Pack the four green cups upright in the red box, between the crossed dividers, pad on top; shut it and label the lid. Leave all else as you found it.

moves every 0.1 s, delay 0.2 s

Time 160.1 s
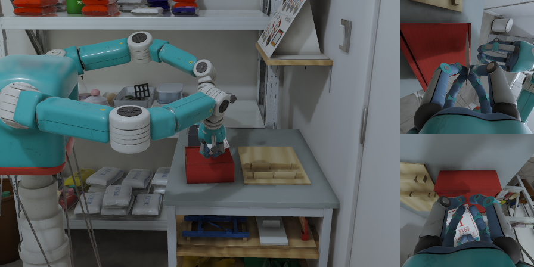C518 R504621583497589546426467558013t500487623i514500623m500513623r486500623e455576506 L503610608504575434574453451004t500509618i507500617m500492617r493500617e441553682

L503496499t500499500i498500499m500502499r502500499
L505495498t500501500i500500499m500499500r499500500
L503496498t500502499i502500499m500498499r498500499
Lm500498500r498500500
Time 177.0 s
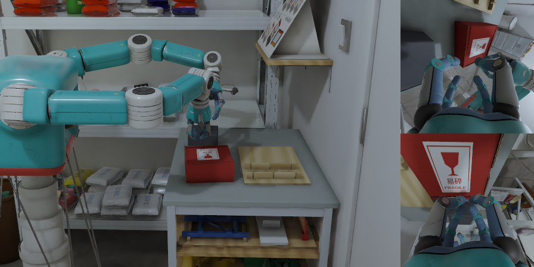C518 R495618613497594533425476562014t500486623i513500623m500513623r486500623e461571532 L505608646493574434582466453041t500527623i527500623m500473624r474500623e438556697

hold
R493493489t500498500i502500500m500502500r498500500
R487488476t500496500i504500500m500504500r496500500e498492472 L499498500
R483484466t500495500i505500500m500505500r495500500
R481482463
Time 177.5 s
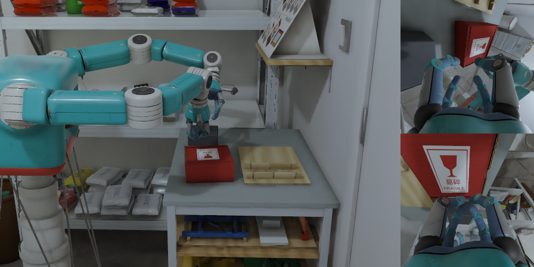C518 R492615608498594533425476562016t500485623i515500623m500515623r485500623e461569526 L505608646493574434582466454041t500527623i527500623m500473624r474500623e438556698

R480482462t500495500i506500500m500506500r494500500
R479482461i504500500m500504500r496500500
R479482461t500494500i506500500m500507500r494500500
R480481462t500497500i504500500m500504500r496500500
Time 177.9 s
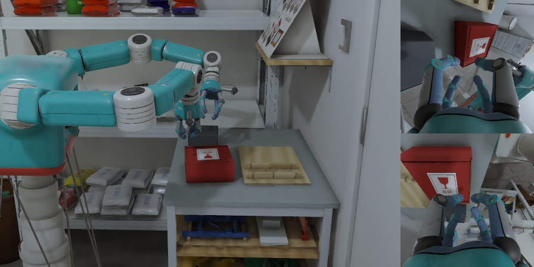C518 R484608592498594533425476562027t500479623i520500623m500520623r480500623e457566508 L505608646493574434582466454041t500527623i527500623m500473624r474500623e438556698

R482484468t500495500i506500500m500505500r495500500e484489469
R486488475i504500500r496500500
R492493487m500503500
R497497496
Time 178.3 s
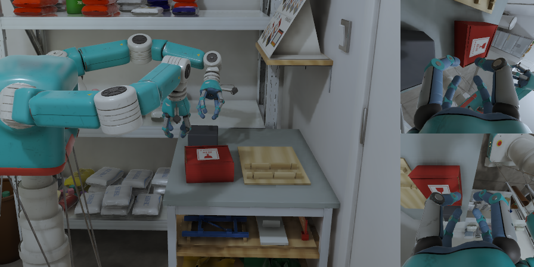C518 R477602578498594533425476562037t500474623i525500623m500525623r475500623e450561494 L504608646493574434582466454041t500527623i527500623m500473624r474500623e438556698

hold
R500498500
hold
hold
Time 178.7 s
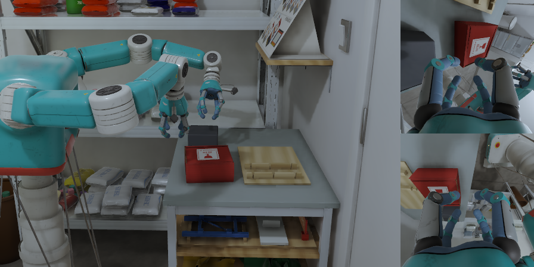C518 R477602577497594533425476562040t500473623i527500623m500527623r473500623e449561493 L505608646493574434582466454041t500527623i527500623m500473624r474500623e438556698

hold
hold
hold
hold
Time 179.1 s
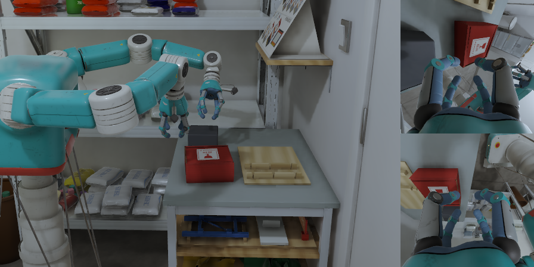C518 R477601577497594533425476562040t500473623i527500623m500527623r473500623e449561494 L504608646493574434582466454041t500527623i527500623m500473624r474500623e438556698

hold
hold
hold
hold
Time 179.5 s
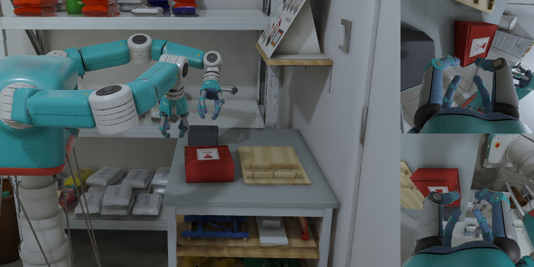C518 R477601577497594533425476562040t500473623i527500623m500527623r473500623e449561494 L504608646493574434582466454041t500527623i527500623m500473624r474500623e438556698

done
